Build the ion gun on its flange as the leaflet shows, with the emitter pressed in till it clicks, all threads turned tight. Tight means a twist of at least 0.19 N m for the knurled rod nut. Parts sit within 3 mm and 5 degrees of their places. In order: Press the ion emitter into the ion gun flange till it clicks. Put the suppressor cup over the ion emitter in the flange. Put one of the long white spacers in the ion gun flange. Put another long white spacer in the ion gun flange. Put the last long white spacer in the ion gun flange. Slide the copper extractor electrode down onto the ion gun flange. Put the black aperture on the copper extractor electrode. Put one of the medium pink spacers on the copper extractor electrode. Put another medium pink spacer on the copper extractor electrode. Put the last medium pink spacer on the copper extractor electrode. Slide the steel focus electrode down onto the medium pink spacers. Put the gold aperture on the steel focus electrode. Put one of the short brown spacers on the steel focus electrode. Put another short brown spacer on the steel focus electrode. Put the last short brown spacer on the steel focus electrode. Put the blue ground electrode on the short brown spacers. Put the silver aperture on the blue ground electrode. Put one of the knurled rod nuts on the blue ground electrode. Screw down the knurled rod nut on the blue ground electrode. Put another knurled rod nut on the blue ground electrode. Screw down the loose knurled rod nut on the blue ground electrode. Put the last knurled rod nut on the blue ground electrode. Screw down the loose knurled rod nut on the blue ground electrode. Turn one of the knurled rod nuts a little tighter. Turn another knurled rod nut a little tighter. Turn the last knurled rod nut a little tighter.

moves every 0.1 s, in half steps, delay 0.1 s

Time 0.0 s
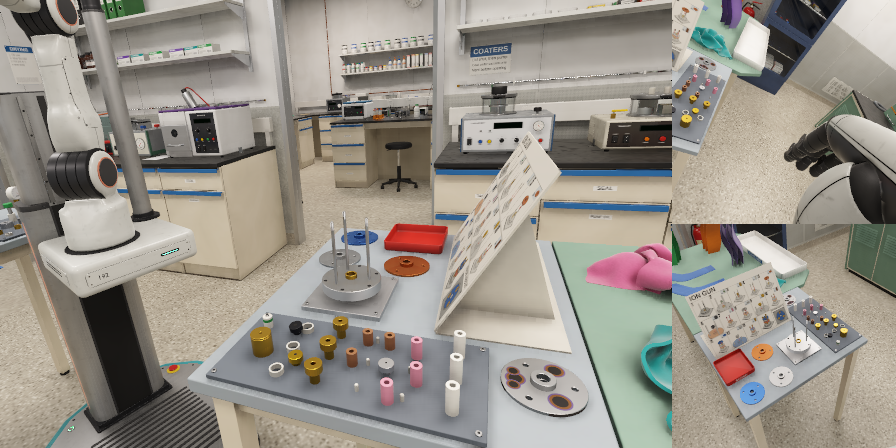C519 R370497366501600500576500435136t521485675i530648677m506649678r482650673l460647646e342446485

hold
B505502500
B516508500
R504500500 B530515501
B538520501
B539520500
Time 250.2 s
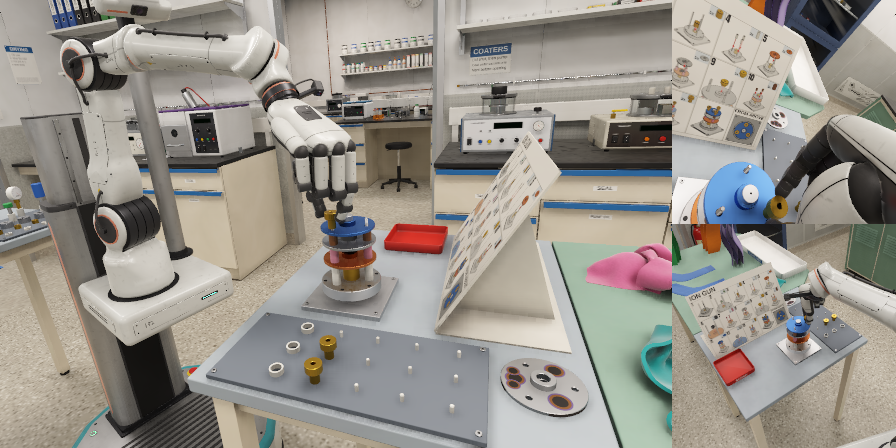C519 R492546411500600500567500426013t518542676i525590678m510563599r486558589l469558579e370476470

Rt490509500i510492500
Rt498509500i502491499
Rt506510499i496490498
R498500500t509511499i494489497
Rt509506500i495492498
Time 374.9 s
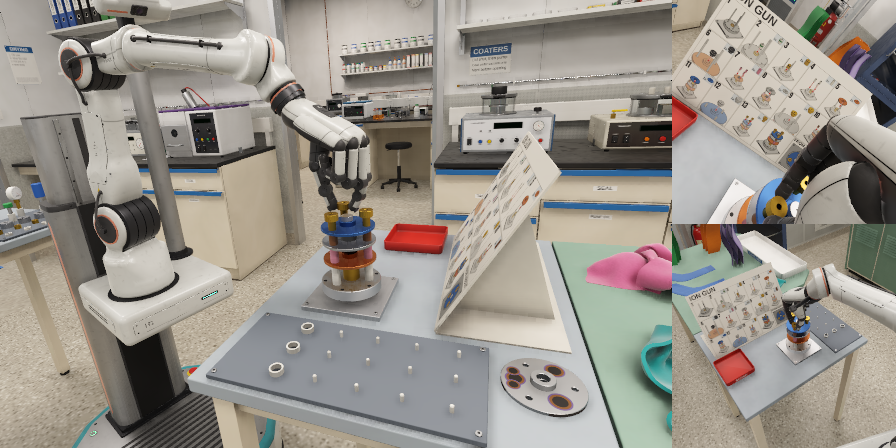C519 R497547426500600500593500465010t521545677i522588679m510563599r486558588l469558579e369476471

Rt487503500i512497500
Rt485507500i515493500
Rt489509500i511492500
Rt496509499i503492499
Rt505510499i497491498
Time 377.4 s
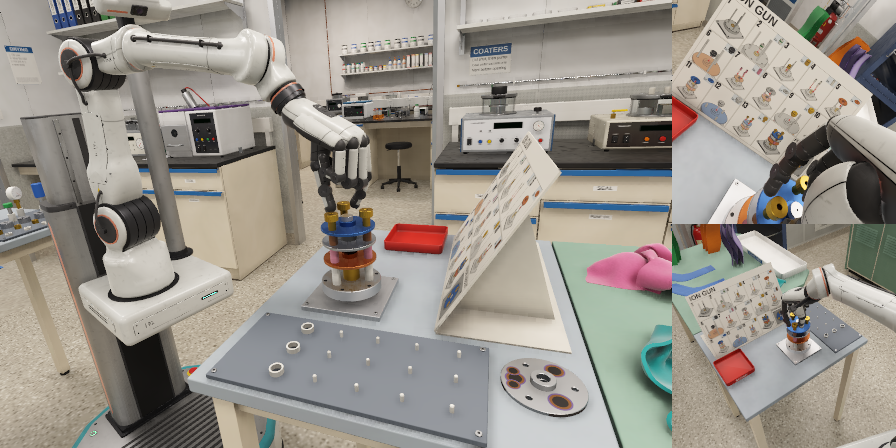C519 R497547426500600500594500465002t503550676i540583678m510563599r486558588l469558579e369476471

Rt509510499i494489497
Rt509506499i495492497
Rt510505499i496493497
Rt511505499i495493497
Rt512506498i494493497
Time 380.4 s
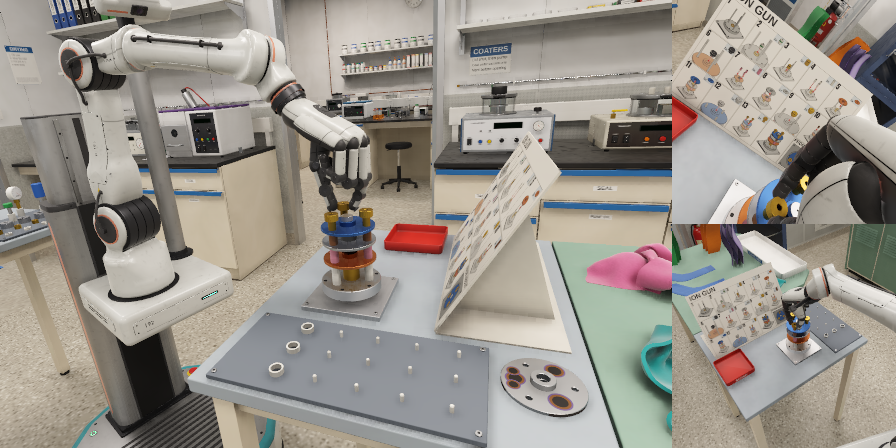C519 R497547426500600500594500465007t518547677i524586678m510563599r486558588l469558579e369476471

Rt502496500i499503500
Ri501504499
Rt495498499i505502499
Rt488502500i511499500
Rt484506500i514494501
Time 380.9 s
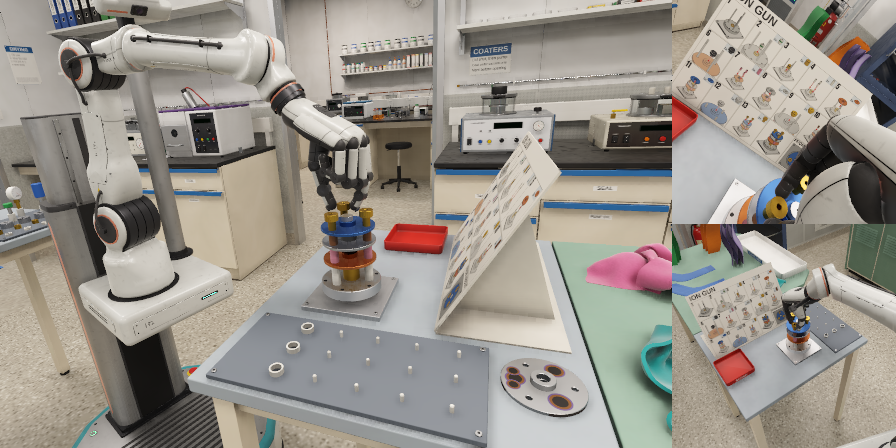C519 R497547426500600500593500465013t520543677i524590678m510563599r486558588l469558579e369476471

Rt486508500i512492500
Rt495509499i505492499
Rt504510499i498491498
Rt509511499i494489498
Rt510507500i495491498
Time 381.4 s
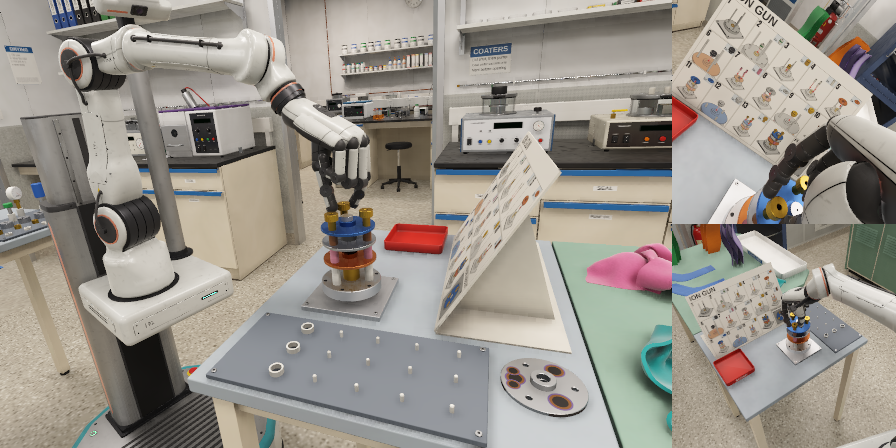C519 R497547426500600500594500465000t505553676i538580678m510563599r486558588l469558579e369476471

Ri496492498
Rt510506499i495492497
Rt511506498i494493496
Rt512506498i493493496
Rt513507497i494492496
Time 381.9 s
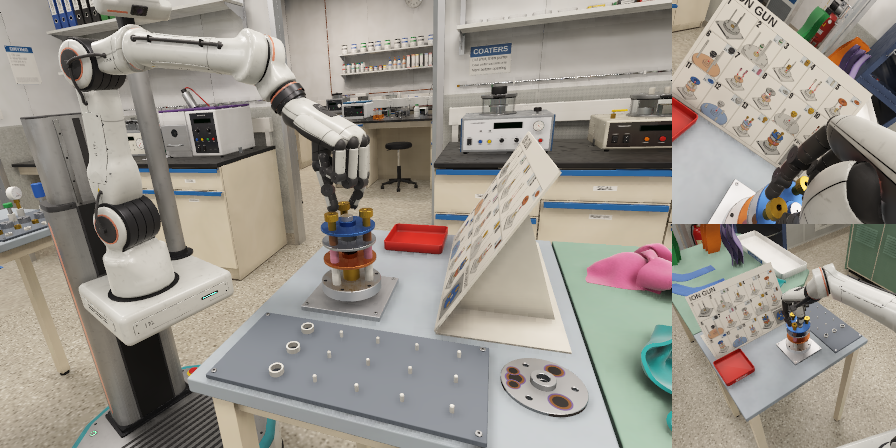C519 R498547426500600500594500465001t508551677i534582679m510563599r486558588l469558579e369476471

Rt512508497i494491496
Rt511510497i495490497
Ri496489497
Rt503499500i497500500
Rt502497500i499502500
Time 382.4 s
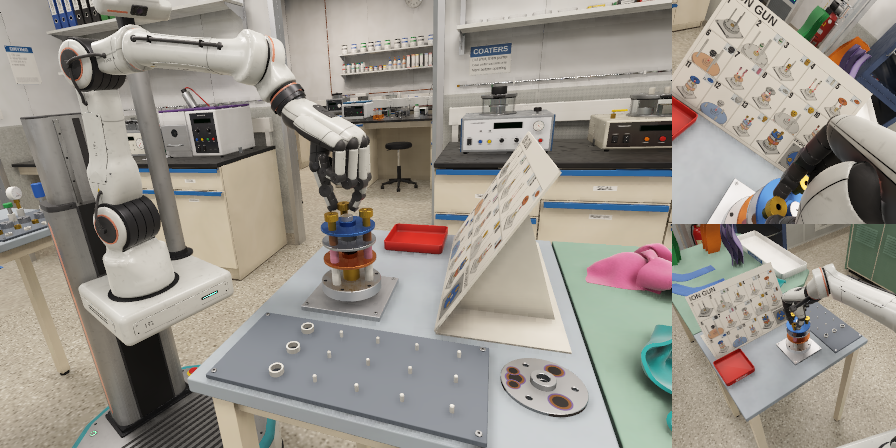C519 R497547425500600500594500465006t520547677i523586679m510563599r486558588l469558579e369476471

Rt501495499i500504499
Rt498497499i503503499
Rt491499500i508500500
Rt485504500i513496500
Rt485508500i514492500
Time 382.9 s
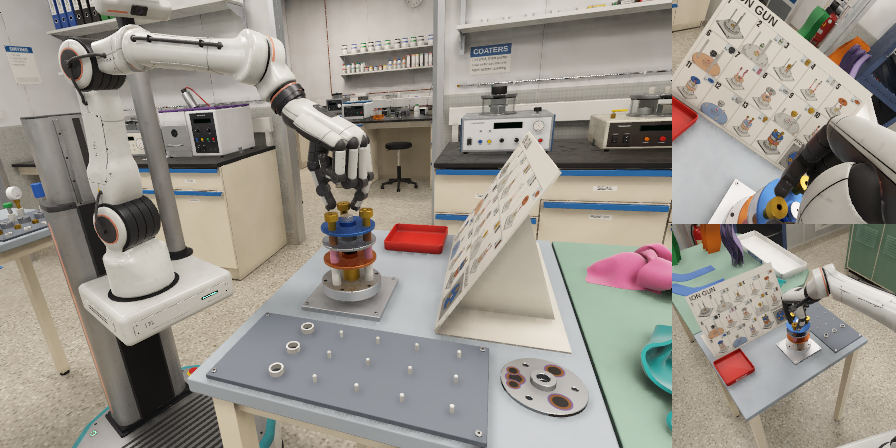C519 R497547426500600500594500465013t518542676i526590678m510563599r486558588l469558579e369476471

Rt491509500i508492500
Rt500510500i501491499
Rt507511499i495490498
Rt509510499i494489497
Rt509505500i495493498
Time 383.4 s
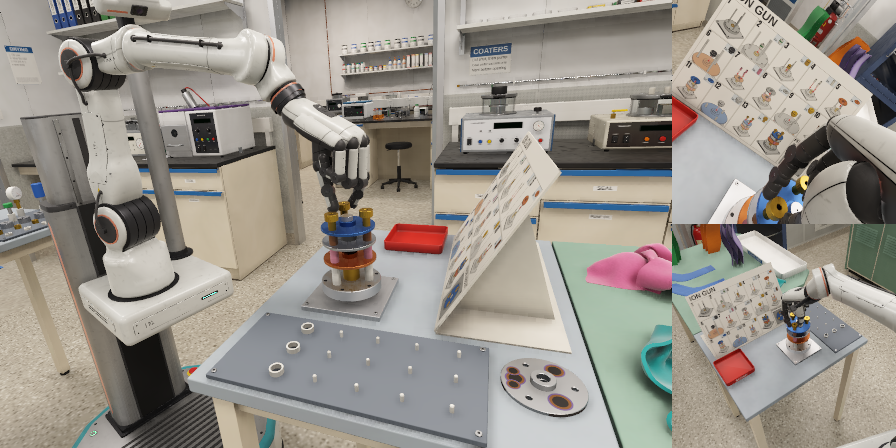C519 R497547426500600500593500465000t506554676i538579678m510563599r486558588l469558579e369476471

Rt510505499
Rt510505499i495494497
Rt511506498i494494497
Rt512506497i494493496
Rt513507497i494492496
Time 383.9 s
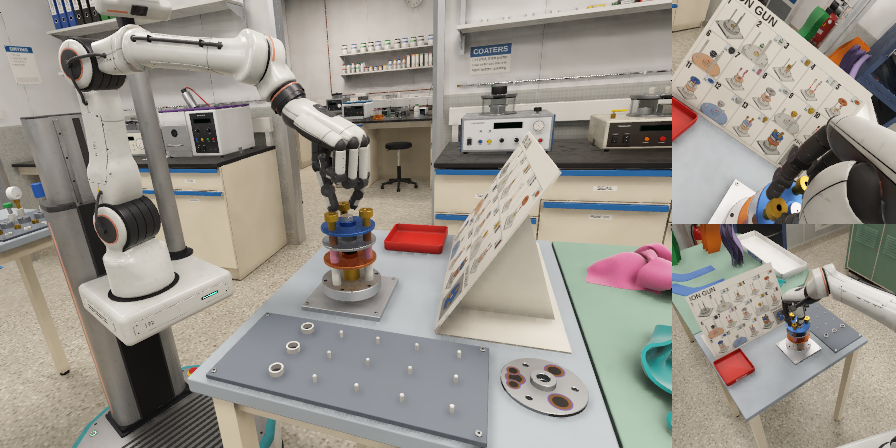C519 R498547426500600500594500465001t509551677i533582679m510563599r486558588l469558579e369476471

Rt512509497i494491496
R496498500t511510497i495490497
hold
Rt503499500i498501500
Rt501496500i499503500
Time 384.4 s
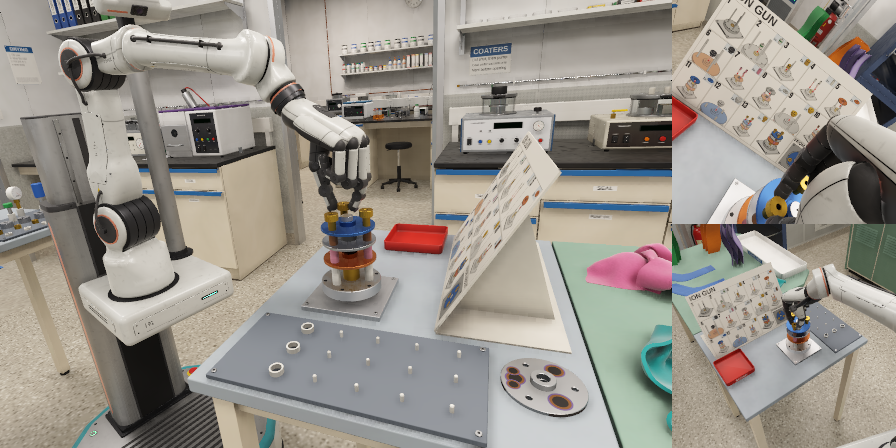C519 R497547426500600500594500465007t520546677i523587679m510563599r486558588l469558579e369476471

Rt500496500i501503500
Rt495498500i506501500
Rt488502500i512498500
Rt484507500i514493500
Rt488509499i511492499
